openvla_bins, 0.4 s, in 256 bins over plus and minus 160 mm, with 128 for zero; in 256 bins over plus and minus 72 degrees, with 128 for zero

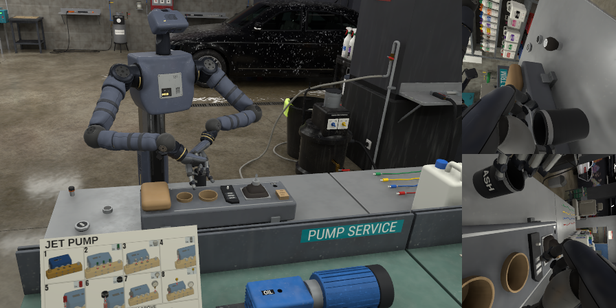R -113 117 1577, 37 93 -6, 70 -24 67, 54, tips 15 2 125, 15 97 126, 7 45 63, -10 43 57, -22 42 52. L -140 77 1760, 22 96 -15, 90 -14 42, 33, tips 15 -13 125, 16 -77 126, 6 -45 63, -10 -41 57, -22 -41 51. Base. Camera 914, 4 -91 -40

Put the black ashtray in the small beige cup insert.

52 110 103 127 163 143 156 128 128 128 128 127 128 128 127 134 128 128 131 127 128 130 120 93 58 127 156 140 47 128 128 128 128 128 128 128 128 128 127 127 127 128 127 128 128 128 128
